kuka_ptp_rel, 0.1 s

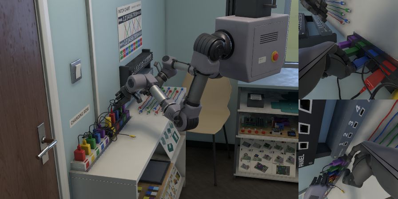R joints 46 -18 48 41 -77 60, 621 125 133, -32 94 -9, 59 13 -80, 9, tips 16 29 108, 22 63 109, 5 44 74, -11 40 66, -27 38 59. L joints 9 7 109 5 -69 -73, 564 354 111, 50 60 -63, -59 76 25, 0, tips 24 -37 124, 21 -51 119, 5 -46 118, -11 -32 67, -26 -32 61. Torso joints 457. Base. Camera -947 1319 785, 74 -58 -34, -63 -78 -3

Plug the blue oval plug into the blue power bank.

R: PTP_REL {A1 0.18, A2 0.02, A3 -0.26, A4 0.06, A5 0.10, A6 -0.06}
R: GRIP(9.8)
L: PTP_REL {A1 0.24, A2 -0.10, A3 0.12, A4 -0.11, A5 0.11, A6 -0.06}
